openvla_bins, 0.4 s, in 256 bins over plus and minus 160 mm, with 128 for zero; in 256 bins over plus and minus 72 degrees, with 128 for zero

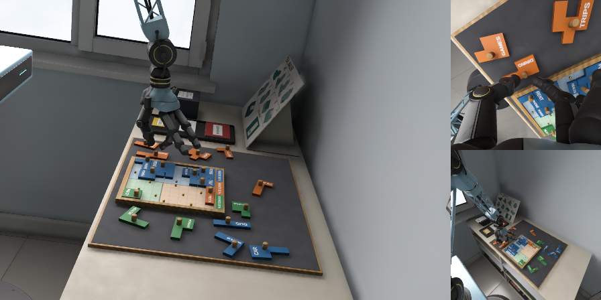R -210 -27 1611, -9 93 36, 87 25 -43, 20, tips 0 -23 176, 30 124 157, 0 21 178, -30 119 162. Base. Camera 706, 15 -91 -39

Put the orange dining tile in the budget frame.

126 139 132 129 128 128 34 128 128 128 128 128 128 128 128 128 128 128 128 128 128 128
